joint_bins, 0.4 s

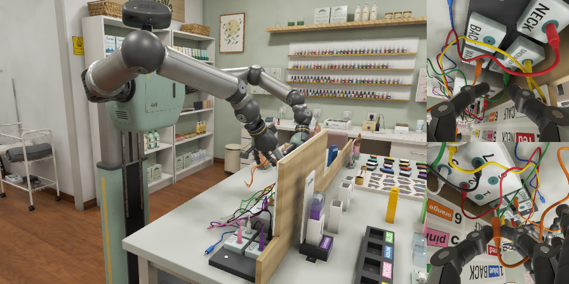R joints 108 25 -116 101 -33 4 18, 596 45 1028, 26 54 -80, -88 47 3, 5, tips 0 -14 145, 23 78 145, 0 9 146, -23 78 145. L joints 103 52 -122 87 -37 29 -25, 626 240 963, 17 -56 -81, 94 33 -4, 21, tips 0 21 145, 23 -102 129, 0 -18 147, -23 -103 129. Torso joints 768. Base. Camera 915 -890 1323, -51 83 -23, 85 53 1

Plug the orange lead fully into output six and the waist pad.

120 119 128 118 131 126 126 0 128 128 128 128 128 128 128 128 128 128 128 128 157 119 116 147 83 114 110 40 128 128 128 128 128 128 128 128 128 128 131 131 127 128 128 128
